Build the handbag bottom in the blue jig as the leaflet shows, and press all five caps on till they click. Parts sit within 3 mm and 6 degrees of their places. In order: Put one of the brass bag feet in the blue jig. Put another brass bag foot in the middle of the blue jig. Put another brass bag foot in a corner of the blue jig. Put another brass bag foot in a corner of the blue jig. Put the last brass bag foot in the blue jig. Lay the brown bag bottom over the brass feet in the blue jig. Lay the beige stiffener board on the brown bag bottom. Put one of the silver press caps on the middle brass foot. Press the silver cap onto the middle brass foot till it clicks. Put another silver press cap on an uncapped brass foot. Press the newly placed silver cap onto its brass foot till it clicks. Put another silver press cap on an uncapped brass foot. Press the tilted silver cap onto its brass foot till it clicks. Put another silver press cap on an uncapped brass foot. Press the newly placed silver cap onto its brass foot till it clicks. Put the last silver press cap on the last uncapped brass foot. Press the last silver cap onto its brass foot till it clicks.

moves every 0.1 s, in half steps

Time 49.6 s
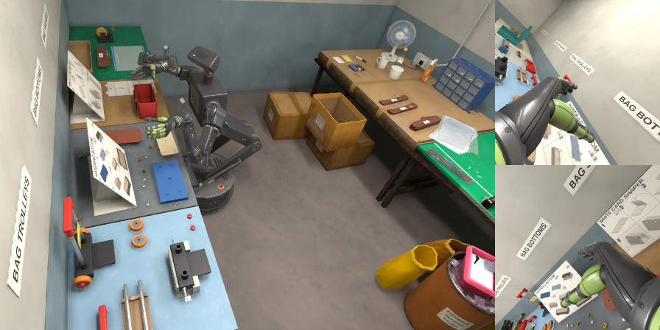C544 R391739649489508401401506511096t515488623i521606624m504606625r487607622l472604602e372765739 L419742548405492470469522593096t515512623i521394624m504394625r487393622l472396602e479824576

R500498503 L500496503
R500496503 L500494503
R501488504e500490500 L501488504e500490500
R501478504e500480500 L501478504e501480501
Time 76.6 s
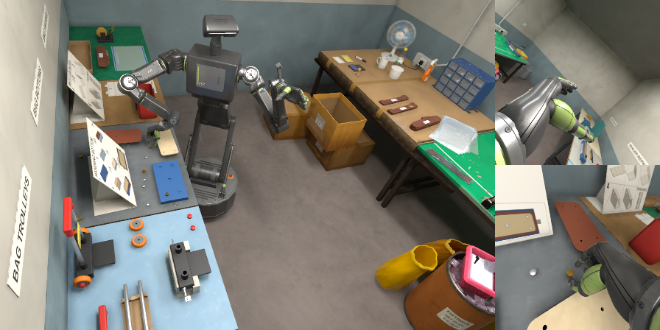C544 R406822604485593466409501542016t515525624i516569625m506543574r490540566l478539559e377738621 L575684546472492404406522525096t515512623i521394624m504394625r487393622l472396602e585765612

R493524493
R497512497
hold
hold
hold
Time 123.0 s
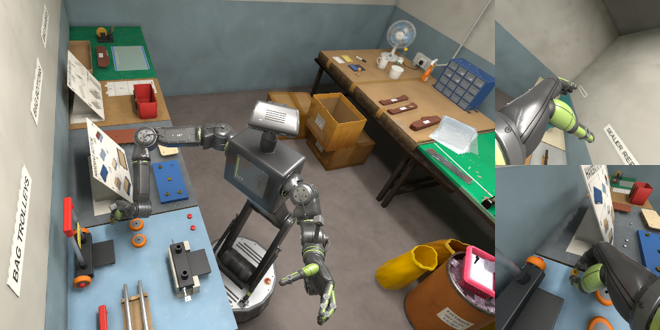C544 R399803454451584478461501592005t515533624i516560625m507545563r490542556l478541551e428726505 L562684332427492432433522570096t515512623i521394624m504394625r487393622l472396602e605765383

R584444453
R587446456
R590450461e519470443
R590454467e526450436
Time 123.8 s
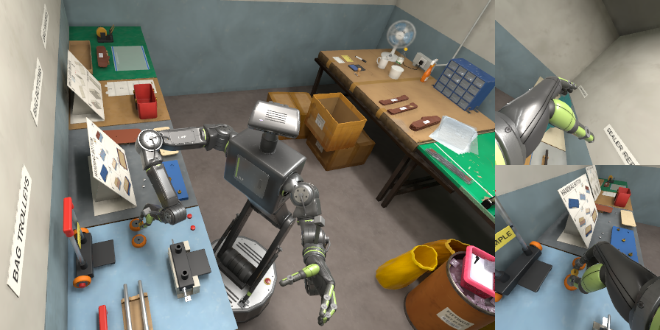C544 R434785440451584478461501592005t515533624i516560625m507545563r490543556l478541551e437711483 L562684332427492432432522570096t515512623i521394624m504394625r487393622l472396602e605765383

R514494500
hold
hold
hold
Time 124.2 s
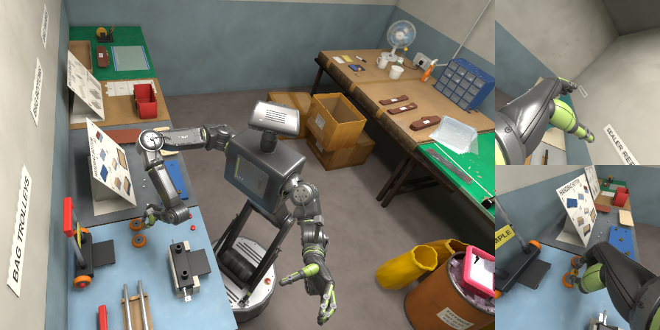C544 R436784440451585478461501592005t515533624i516560625m507545563r490543556l478541551e437710482 L562684332427492432433522571096t515512623i521394624m504394625r487393622l472396602e605765383

hold
hold
B498497500
B494491500
B489485500
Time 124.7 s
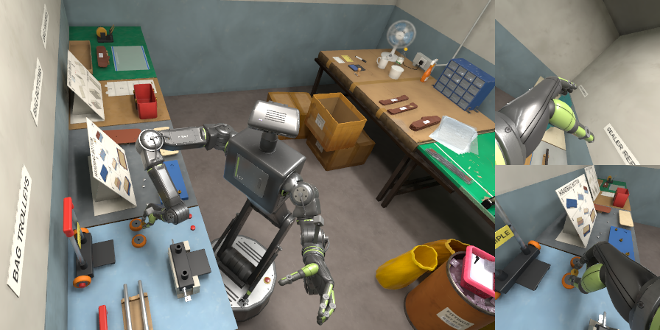C544 R436784442451585479461500592005t515533624i516560625m507545563r490543556l478541551e437710484 L562684333427492432433521571096t515512623i521394624m504394625r487393622l472396602e604765385

B485479500
B482473500
B478467501
B474463501
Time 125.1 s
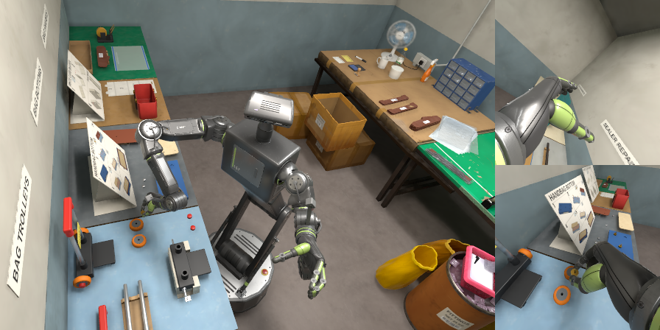C544 R431784457451585478461501592005t515533624i516560625m507545563r490543556l478541551e433710498 L557684349427492432432522570096t515512623i521394624m504394625r487393622l472396602e601765398

L500498503 B471458500
B468454500
B466450501
B464448501
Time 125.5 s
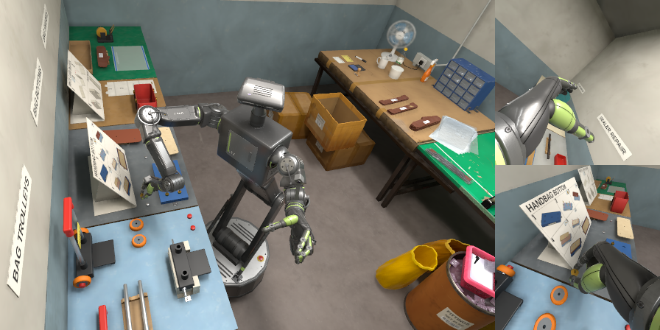C544 R425784481451585478461501592005t515533624i516560625m507545563r490543556l478541551e427710520 L551684373427492432432522570096t515512623i521394624m504394625r487393622l472396602e595765421

Rt502513496 B462445500
B460443500
B459441501
B459441501
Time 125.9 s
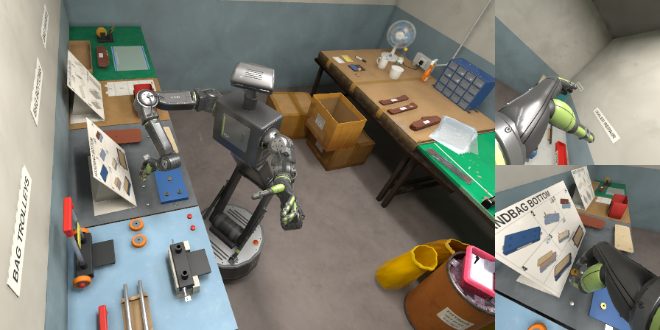C544 R417784510451585478460501592005t516533624i516560625m507545563r490543556l478541551e419710549 L544684403427492432432522570096t515512623i521394624m504394625r487393622l472396602e587765450

B459441500
B460442500
B461443501
B462445501
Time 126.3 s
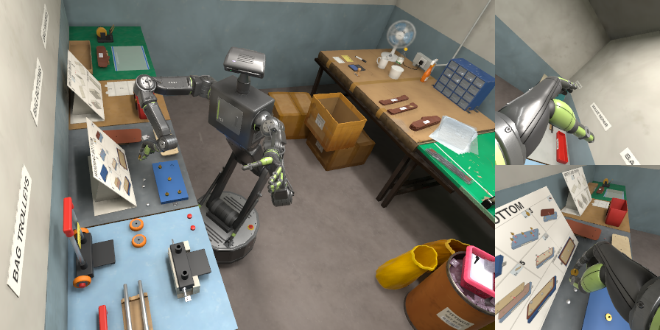C544 R409784540451585478460501592005t516533624i516560625m507545563r490543556l478541551e411710578 L536684433427492432432522570096t515512623i521394624m504394625r487393622l472396602e579765480

B464448501
B466451500
B468454500
B471459500
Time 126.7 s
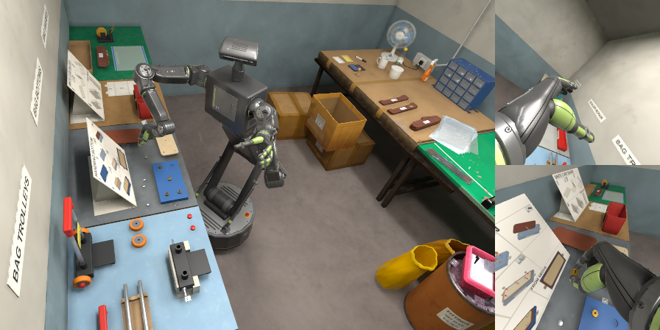C544 R402784565451585478460501592005t516533624i516560625m507545563r490543556l478541551e404710604 L529683458427492432432522570096t515512623i521394624m504394625r487393622l472396602e572765506

B475464501
B479469501
B482474500
B486480500
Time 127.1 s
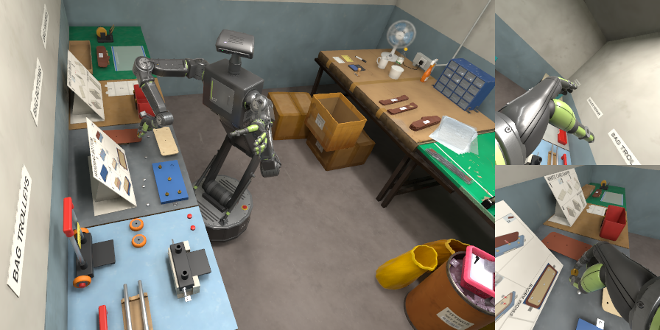C544 R398784580451585478460501592005t516533624i516560625m507545563r490543556l478541551e400711620 L524683473427492432432522570096t515512623i521394624m504394625r487393622l472396602e568765523

B490486500
B495492500
hold
hold
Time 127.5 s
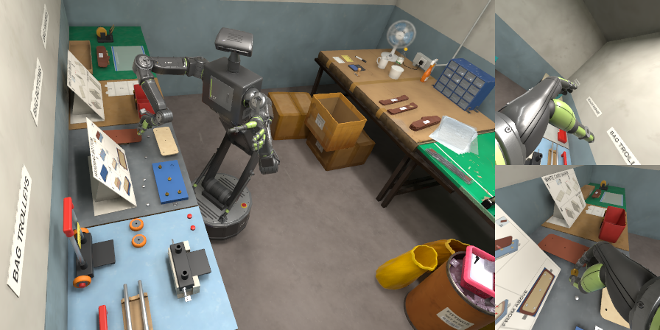C544 R397784583451585478460501592005t516533624i516560625m507545563r490543556l478541551e398711625 L524683476427492432432522570096t515512623i521394624m504394625r487393622l472396602e566765527

hold
hold
hold
hold
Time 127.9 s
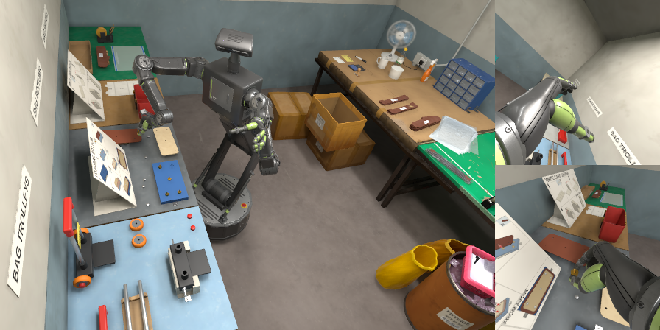C544 R397784582451585478460501592005t516533624i516560625m507545563r490543556l478541551e398710625 L524684476427492432432522570096t515512623i521394624m504394625r487393622l472396602e567765527

hold
hold
hold
hold
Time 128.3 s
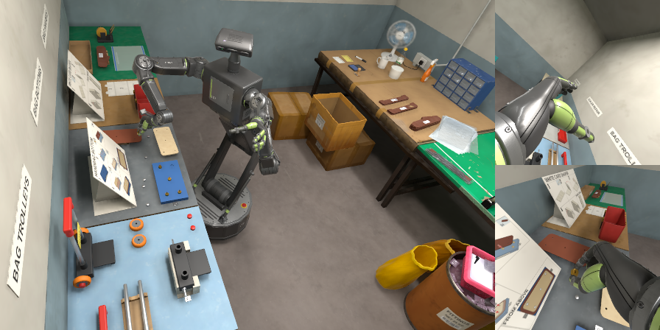C544 R397784582451585478460501592005t516533624i516560625m507545563r490543556l478541551e398710625 L524684476427492432432522570096t515512623i521394624m504394625r487393622l472396602e567765527

R504482501500498500500e507480496
R511468500500494500500e511456497
R527480495500482500500e514470488
R541506492500470500500e512490484
